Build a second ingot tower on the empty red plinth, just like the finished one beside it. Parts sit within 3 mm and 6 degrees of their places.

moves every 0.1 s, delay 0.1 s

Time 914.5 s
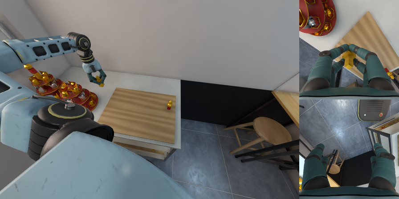C552 R611585226500600501419500559112t519434631i519566631m481566631r481434631e604560156 L421602365500600500583500556000t518506631i519493630m481491631r481509630e395535296 E536552

L431477495e495494480
L431477495
L431479495
L431485495
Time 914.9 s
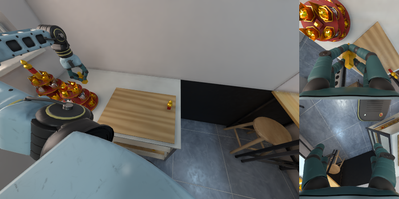C552 R611584226500600501419500559112t519434631i519566631m481566631r481434631e604560156 L399595364500600500583499556000t518506631i519492631m481492630r481509630e393531289 E536552

L431495495
L438507495
L449517496
L464523497
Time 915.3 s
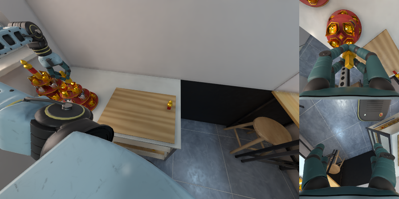C552 R611584226500600501419500559112t519434631i519566631m481566631r481434631e604560156 L378594363501600500583499556000t518506631i519492631m481492630r481509630e393532288 E536552

L480525498
L491522499
L498516499
L500509499
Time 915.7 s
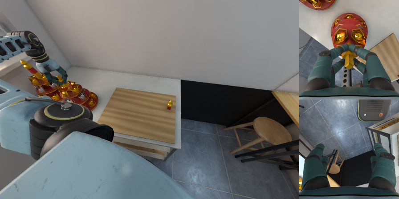C552 R611584226500600501419500559112t519434631i519566631m481566631r481434631e604560156 L370601362500600500583500556000t518506631i519492631m481492630r481509630e393535290 E536552

L501504499
hold
hold
hold
hold
